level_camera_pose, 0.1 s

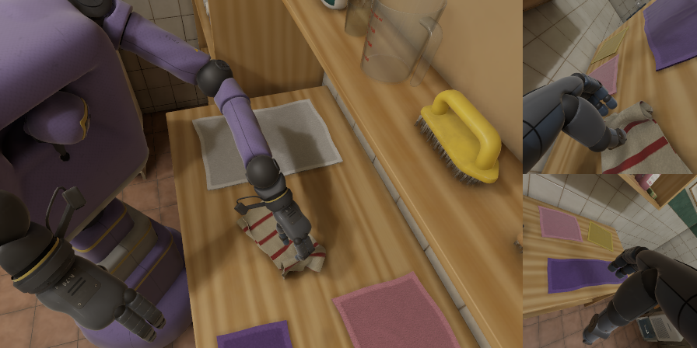R -188 486 139, 0 100 0, 86 0 -51, 83, tips 17 -11 104, 26 92 107, 7 92 107. L 74 746 352, 11 99 -10, -67 15 73, 33, tips 17 -16 105, 26 -64 106, 7 -64 106. Camera 821, 0 80 61, 100 0 0
R453621285500600500586500449083t500500500i500500500m500500500 L518687338511599490433515573033t500500500i500500500m500500500

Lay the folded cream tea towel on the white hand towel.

L513684346507600495431508572033
